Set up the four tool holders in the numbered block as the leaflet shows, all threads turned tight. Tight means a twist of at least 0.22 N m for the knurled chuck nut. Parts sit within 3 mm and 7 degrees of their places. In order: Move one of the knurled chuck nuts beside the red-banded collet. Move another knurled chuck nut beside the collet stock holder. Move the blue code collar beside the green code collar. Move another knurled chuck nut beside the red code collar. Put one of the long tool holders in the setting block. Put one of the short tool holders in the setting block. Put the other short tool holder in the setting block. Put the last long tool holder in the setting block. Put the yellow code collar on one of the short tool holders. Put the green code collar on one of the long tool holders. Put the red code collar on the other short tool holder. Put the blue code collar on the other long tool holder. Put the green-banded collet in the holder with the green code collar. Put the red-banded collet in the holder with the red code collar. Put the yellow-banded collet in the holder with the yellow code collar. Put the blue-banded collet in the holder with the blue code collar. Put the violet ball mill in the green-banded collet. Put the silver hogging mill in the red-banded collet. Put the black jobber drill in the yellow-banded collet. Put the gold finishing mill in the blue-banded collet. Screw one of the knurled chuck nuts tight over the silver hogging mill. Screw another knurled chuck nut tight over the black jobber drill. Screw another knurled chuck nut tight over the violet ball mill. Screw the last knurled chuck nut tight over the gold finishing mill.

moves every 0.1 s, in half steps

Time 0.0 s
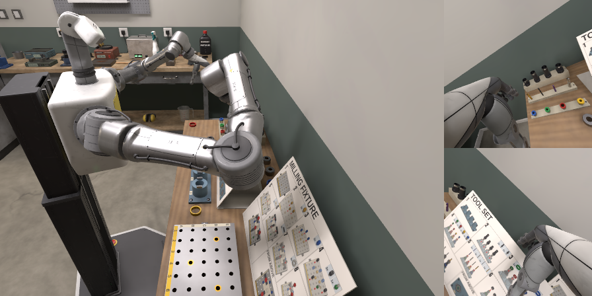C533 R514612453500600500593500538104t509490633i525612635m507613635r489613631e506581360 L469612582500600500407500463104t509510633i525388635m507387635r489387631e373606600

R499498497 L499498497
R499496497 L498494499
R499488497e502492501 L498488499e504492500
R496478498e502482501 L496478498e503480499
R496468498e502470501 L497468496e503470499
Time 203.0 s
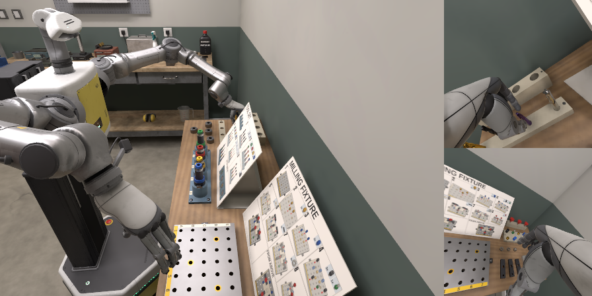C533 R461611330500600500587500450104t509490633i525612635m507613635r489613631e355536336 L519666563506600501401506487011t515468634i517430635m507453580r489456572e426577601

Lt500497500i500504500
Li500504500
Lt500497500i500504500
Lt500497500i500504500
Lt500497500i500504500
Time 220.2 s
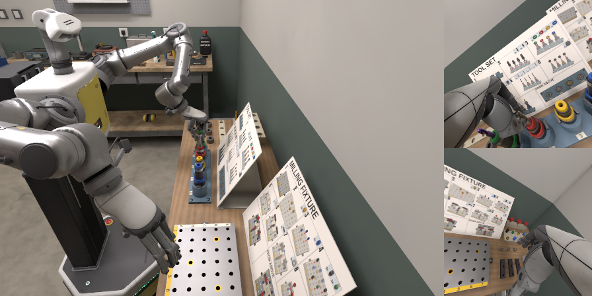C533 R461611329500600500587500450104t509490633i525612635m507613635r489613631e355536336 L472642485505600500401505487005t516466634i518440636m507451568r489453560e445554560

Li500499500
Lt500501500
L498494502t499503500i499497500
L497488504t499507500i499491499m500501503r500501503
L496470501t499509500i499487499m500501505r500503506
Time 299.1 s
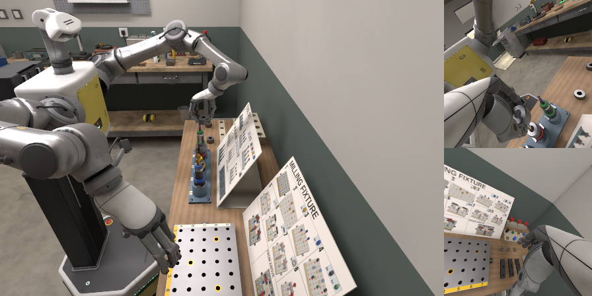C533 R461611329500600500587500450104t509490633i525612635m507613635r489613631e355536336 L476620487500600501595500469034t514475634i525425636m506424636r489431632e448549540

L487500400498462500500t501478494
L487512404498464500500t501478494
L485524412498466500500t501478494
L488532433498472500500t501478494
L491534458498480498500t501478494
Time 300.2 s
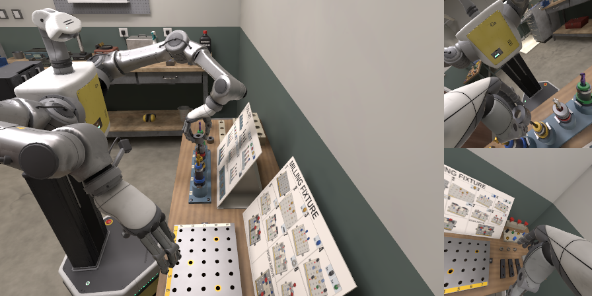C533 R461611329500600500587500450104t509490633i525612635m507613635r489613631e355536336 L473627463500600501600500500034t514475634i525425636m506424636r489431632e451557526

L498506502t501478494
L498520502t501478494
L498530502t501478494
L498532502t501478494
L498532502t501478494
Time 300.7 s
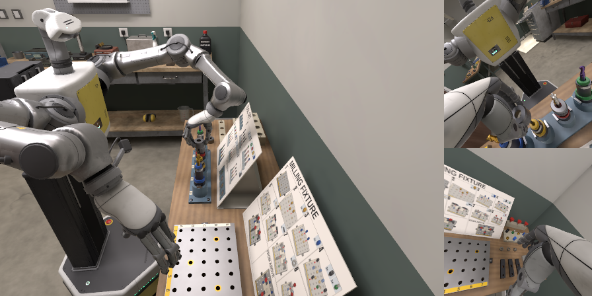C533 R461611329500600500587500450104t509490633i525612635m507613635r489613631e355536336 L473634463500600501600500501034t514475634i525425636m506424636r489431632e451560526

L498534502t501478494
L498540502t501478494
L496552501t501478494
L496556501t501478494
L498554502t501478494
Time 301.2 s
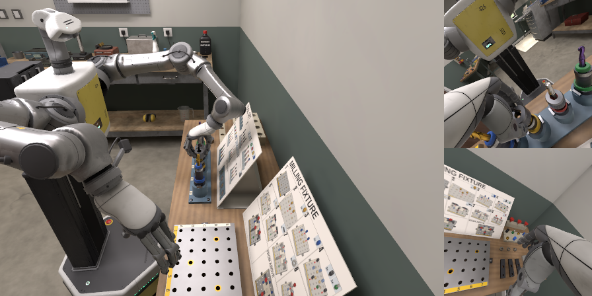C533 R461611329500600500587500450104t509490633i525612635m507613635r489613631e355536336 L473647463500600501600500501034t514475634i525425636m506424636r489431632e453568525

L497540504t501478494e503528492
L497522504t501478494e501514492
L498508502t501478494e500504490
Lt501478494e499504494
Lt501478494
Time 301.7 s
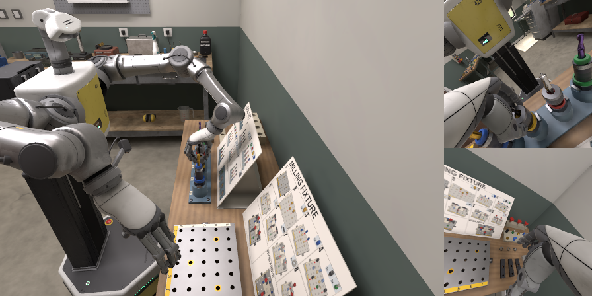C533 R461611329500600500587500450104t509490633i525612635m507613635r489613631e355536336 L473652463500600500600500501034t514475634i525425635m506424636r489431632e453571524

Lt501478494m500508497
Lt501478494
L498500502500524500500t501478494
L498500502500566500500t501478494
L498500502500596500500t501478494
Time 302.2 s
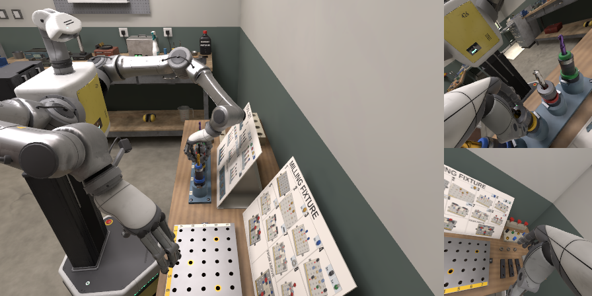C533 R461611329500600500587500450104t509490633i525612635m507613635r489613631e355536336 L473652463500600500596500471034t514475634i525425635m506424635r489431632e453571519

L498498502500608498500t501478494
L498498502500612498500t501478494e482468432
L498498502500612500500t501478494
L498498502502612500500t501478494
L498498502500610498500t501478494
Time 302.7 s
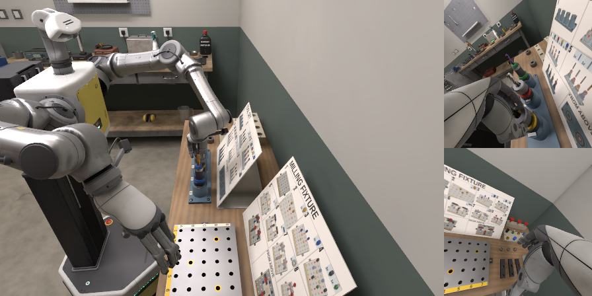C533 R461611329500600500587500450104t509490633i525612635m507613635r489613631e355536336 L473652463500600500527500404034t514475634i525425635m506424635r489431632e448563506

L498498502500610498500t501478494e480442486
L498498502500608498500t501478494
L498498502502608500500t501478494i498514497
L500498502500608500500t501478494
L500498502500608500500t501478494
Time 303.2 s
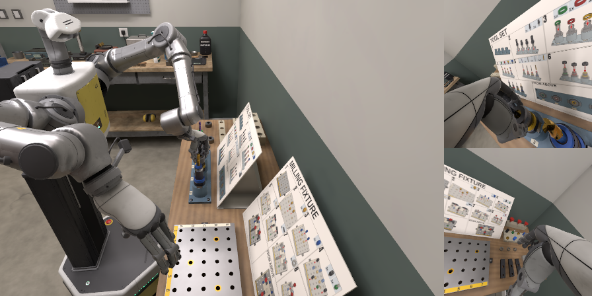C533 R461611329500600500587500450104t509490633i525612635m507613635r489613631e355536336 L473652463500600500442500418034t514475634i525426636m506424635r489431632e444548508

L498498502500610500500t501478494e492456545
L498498502500610500500t501477494
L498498502500608500500t501477494
L497498504500608500500t501477494e499480577
L497500504498608500500t501477494
